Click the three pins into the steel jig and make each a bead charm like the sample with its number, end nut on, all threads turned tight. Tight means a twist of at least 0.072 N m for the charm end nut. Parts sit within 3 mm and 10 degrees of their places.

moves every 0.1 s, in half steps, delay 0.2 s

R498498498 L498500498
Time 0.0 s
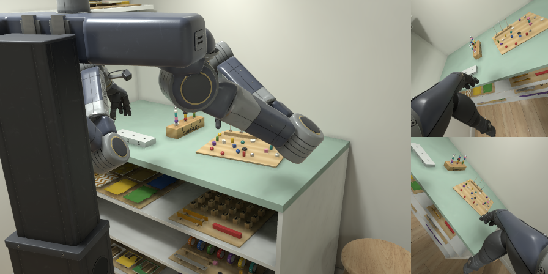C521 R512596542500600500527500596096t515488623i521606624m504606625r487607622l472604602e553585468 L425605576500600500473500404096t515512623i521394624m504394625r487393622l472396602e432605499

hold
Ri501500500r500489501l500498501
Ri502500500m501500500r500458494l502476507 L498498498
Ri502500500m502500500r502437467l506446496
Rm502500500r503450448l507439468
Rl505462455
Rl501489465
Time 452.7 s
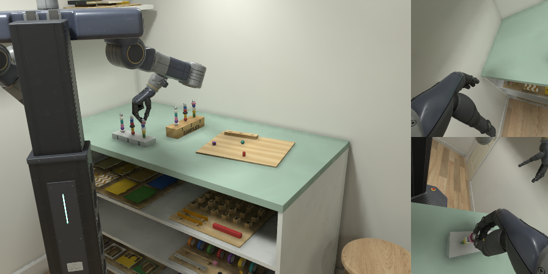C521 R426639677500600500407500463003t512538624i524560626m506552624r490542556l478542551e486579624 L319608662500600500518500402096t515512623i521394624m504394625r487393622l472396602e360609595

Rm500499499r500500501l501499501
Rt506507498m500497499
Rt504505499i499495499m500499500
Rr500499501l500500501
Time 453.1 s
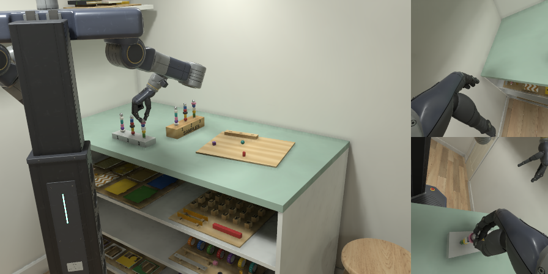C521 R426639677500600500407500463005t513537624i524560626m506554625r490543556l478542551e486579624 L319608662500600500518500402096t515512623i521394624m504394625r487393622l472396602e360608595

Rt504504499r500499502l500500502
hold
hold
Rt502502499i500497499
Rt499500500i500501500r500500499l500500499
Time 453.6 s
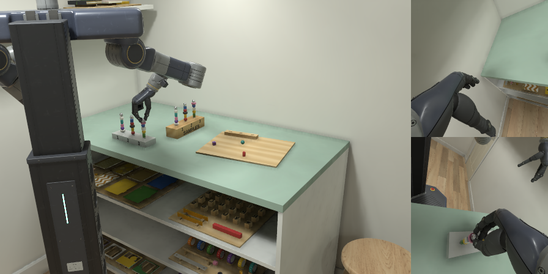C521 R426639677500600500407500463005t514537624i524560626m506553624r490542559l478541553e486579624 L319608662500600500518500402096t515512623i521394624m504394625r487393622l472396602e360609595

Rt500499500i500502500m500502500
Rt500497500i500503500m500503500
R497498496t500496500i500504500m500505500
Rt501495500m500507500r500500502l500500502
Rt501497500i500500499m500507501r500500503
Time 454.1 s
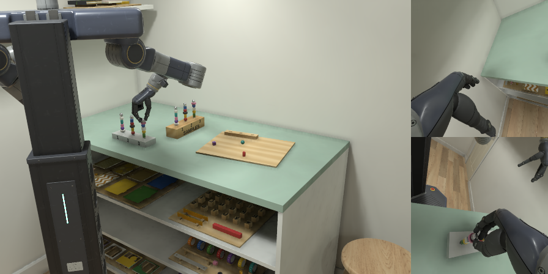C521 R426639677500600500407500463009t514535624i524562626m506554624r490542558l478541553e486579624 L319608662500600500518500402096t515512623i521394624m504394625r487393622l472396602e360609595

Rr500500504l501498503
Rr500500504l501498503
Rr500500502l500500503
Rr500500502l500500503
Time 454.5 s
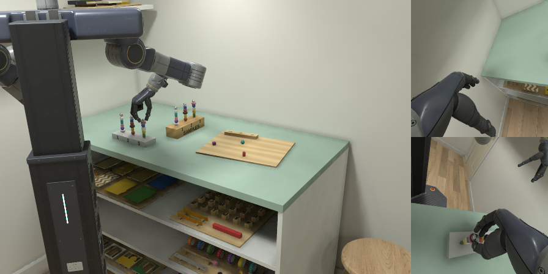C521 R426639677500600500407500463017t514531624i524564625m506562625r490542561l478540555e486580624 L319608662500600500518500402096t515512623i521394624m504394625r487393622l472396602e360608595

Rr500500502
hold
Rr500499501l500500501
Rr500499501
R499498496
R499498494
Rt501505500i500496500m500495500
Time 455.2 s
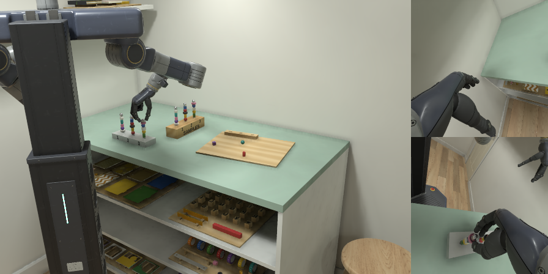C521 R426639677500600500407500463018t514531624i524564625m506563625r490541565l478539559e486580624 L319608662500600500518500402096t515512623i521394624m504394625r487393622l472396602e360608595

hold
Rt500505500i500496500m500495500
Rt500499500i500496500m500495500
Ri500501500m500495500
